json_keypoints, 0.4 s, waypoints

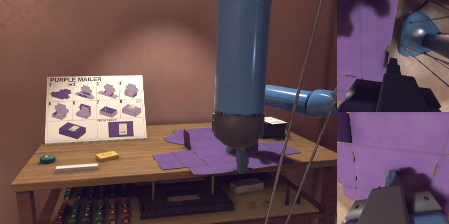R 489 -16 17, 15 24 -96, 27 -94 -19, 0. L 318 42 15, 2 -6 -100, -100 2 -2, 0. Base. Camera -427 531 380, 93 -31 -21, -31 -95 0
{"right": {"points": [471.5, -44.6, 132.4, 486.7, -6.6, 19.2, 492.1, -25.4, 15.3]}, "left": {"points": [316.1, 48.6, 134.8, 308.1, 42.2, 14.8, 328.1, 41.8, 15.2]}, "base": [0.0, 0.0, 0.000]}

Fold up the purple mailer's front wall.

{"right": {"points": [468.3, -43.8, 116.3, 482.6, -5.8, 2.9, 487.9, -24.7, -1.0]}, "left": {"points": [330.0, 49.3, 132.9, 322.1, 43.1, 12.9, 342.3, 42.5, 13.3]}, "base": [-0.1, -0.1, 0.000]}
